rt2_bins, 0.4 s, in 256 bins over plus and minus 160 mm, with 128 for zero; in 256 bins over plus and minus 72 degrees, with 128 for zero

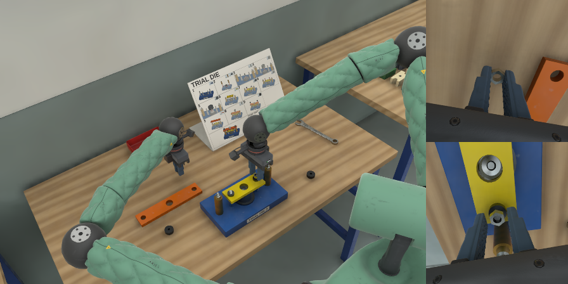R 614 12 122, 0 0 -100, 97 25 0, 27. L 829 229 47, 0 0 -100, -98 -18 0, 16. Base. Camera -199 480 1147, 68 -27 -68, -42 -91 -7

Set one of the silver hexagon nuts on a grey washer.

0 128 128 128 128 128 160 192 128 128 164 128 128 128 255 128 128 128
